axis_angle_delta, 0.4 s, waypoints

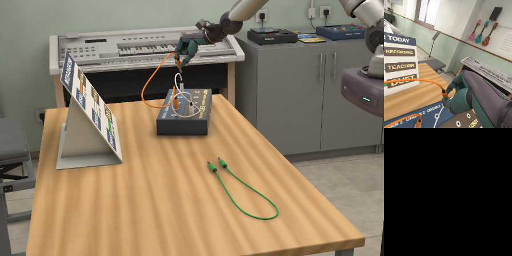R 544 -489 215, 44 -11 -89, 45 -83 33, 1, tips 15 36 123, 16 59 125, 7 45 62, -10 43 56, -22 42 50. Base. Camera 872 1288 615, -19 -92 -34, -98 21 -3

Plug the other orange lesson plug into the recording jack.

position: -4.5 -5.2 -1.9; rotation: 0.52 -0.42 -0.74 30.0; gripper: 0.0; thumb: 0.1 1.4 -0.5; index: 0.2 -1.4 -0.5; middle: 0.0 -0.1 0.0; ring: 0.0 0.0 0.0; little: 0.1 -0.1 0.0
base: 0.0 0.0 0.0
